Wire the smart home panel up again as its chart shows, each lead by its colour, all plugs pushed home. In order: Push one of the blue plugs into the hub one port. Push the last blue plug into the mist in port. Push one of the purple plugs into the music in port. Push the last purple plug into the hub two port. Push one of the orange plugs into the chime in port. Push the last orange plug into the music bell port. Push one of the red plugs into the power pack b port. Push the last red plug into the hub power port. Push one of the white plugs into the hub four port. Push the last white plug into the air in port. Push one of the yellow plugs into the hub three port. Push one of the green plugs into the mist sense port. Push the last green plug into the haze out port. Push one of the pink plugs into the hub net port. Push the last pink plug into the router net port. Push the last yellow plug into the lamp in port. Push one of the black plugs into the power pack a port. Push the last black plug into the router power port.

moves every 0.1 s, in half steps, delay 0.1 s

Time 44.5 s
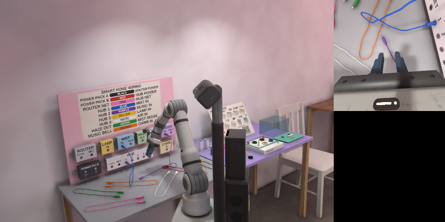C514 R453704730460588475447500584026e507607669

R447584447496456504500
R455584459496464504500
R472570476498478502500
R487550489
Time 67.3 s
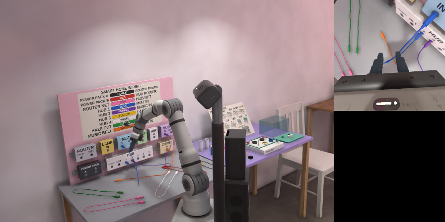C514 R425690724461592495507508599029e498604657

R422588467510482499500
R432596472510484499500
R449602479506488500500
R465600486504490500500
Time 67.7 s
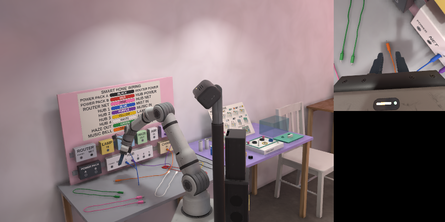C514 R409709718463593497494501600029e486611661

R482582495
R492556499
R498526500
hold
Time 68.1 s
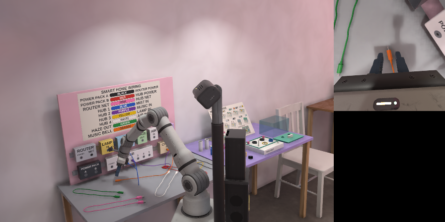C514 R405724716463593496491500600029e481616665

hold
hold
hold
R502510500
R502522500
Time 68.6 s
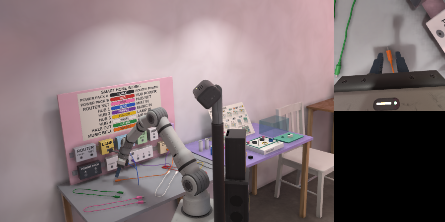C514 R405725716463593497491500600029e481616666

R502530500
R502528500
R502524498
R500522500
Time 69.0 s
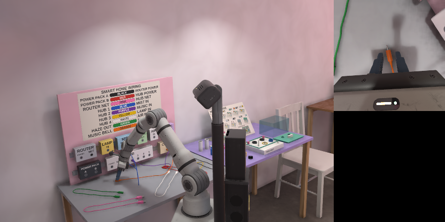C514 R406731716463593496491500600029e479618667

R500514500
R500508500
hold
hold
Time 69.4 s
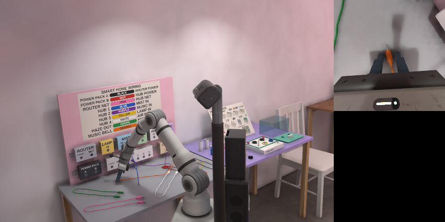C514 R406733716463593497491500600029e478620668

R500500500500498500471
hold
hold
hold
hold
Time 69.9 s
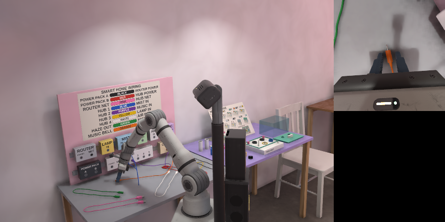C514 R406733716463593496490500600029e478620668

hold
hold
hold
hold
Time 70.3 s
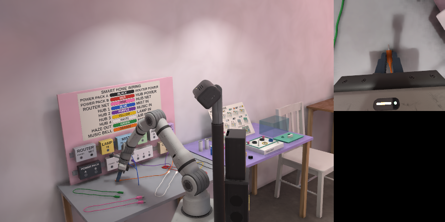C514 R406733716463593496490500600011e478620668

hold
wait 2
R505476492
R513450481
R535426460
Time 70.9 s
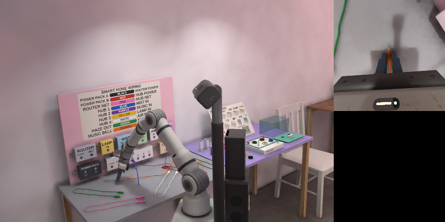C514 R407729715463593496490500600011e481616666

R558420442
R580422435
R592432438
R605442447
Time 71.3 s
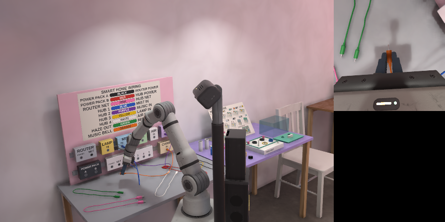C514 R422713702462592497491500600011e496603651

R613446457500500498500
R620452470500504498500
R623458482500506498500
R626462494498510498500
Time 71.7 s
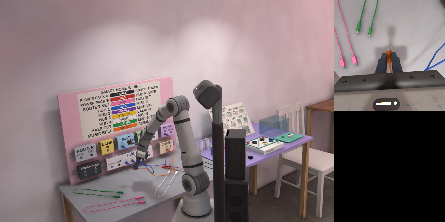C514 R446703695462593498493499600011e514594637

R629464506498514498500
R628468520500518498500
R626470530500518498500
R625472540500520498500
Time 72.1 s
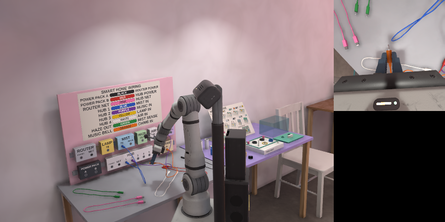C514 R472696698462592502504500600011e525592625

R621476550500522498500
R618478561500524498500
R615480569500524498500
R611482579500526498500
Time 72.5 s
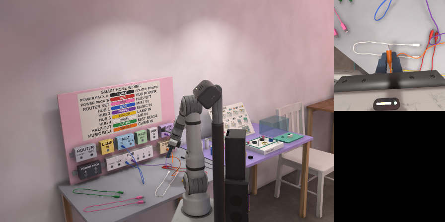C514 R496691709463592507520500598011e527592624

R606484587500528498500
R596484596500528498500
R589486603502528500500
R579488611502528500500
